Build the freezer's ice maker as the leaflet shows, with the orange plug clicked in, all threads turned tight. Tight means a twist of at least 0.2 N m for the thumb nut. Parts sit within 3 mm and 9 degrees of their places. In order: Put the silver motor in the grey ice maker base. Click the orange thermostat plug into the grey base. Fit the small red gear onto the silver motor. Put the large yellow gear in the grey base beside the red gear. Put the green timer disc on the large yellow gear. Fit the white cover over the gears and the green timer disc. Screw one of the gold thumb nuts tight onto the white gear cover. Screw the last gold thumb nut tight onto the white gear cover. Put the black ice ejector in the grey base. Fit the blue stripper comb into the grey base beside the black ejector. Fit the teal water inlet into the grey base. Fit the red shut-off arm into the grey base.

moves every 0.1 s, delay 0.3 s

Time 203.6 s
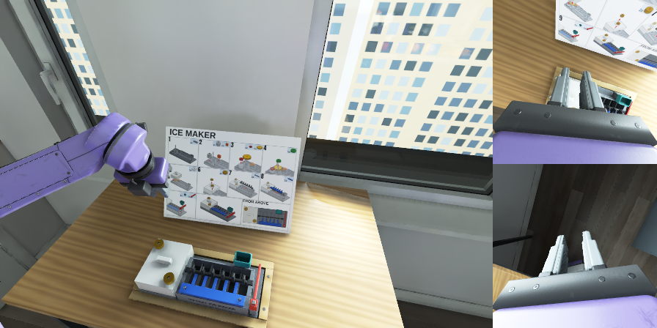C539 R646606240535593511531500405027e604581158 L443606351501593537600500495020e374575286

done
